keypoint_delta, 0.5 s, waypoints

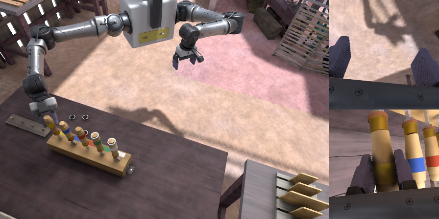R -450 780 509, 31 69 -65, 90 -1 43, 32. L 145 706 862, 0 100 0, -89 0 -45, 94. Base. Camera 983, 5 79 61, 100 -6 0

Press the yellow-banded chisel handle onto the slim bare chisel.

R500506503486497490513498503 L500500500 B500500500
